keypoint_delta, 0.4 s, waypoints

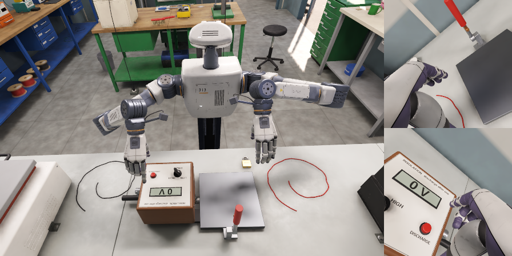R -211 643 458, 0 100 0, 1 0 -100, 81, tips 15 -12 123, 18 106 124, 4 62 110, -12 64 114, -26 78 109. L 207 631 517, 0 100 0, -1 0 100, 96, tips 15 12 123, 21 -106 124, 4 -106 125, -13 -107 122, -28 -104 102. Base. Camera 1717, -4 70 71, 100 6 0

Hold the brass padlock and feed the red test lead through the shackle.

R500500500500500491500500509t500500500i498500500m502481465r502475456l505461452 L500500500
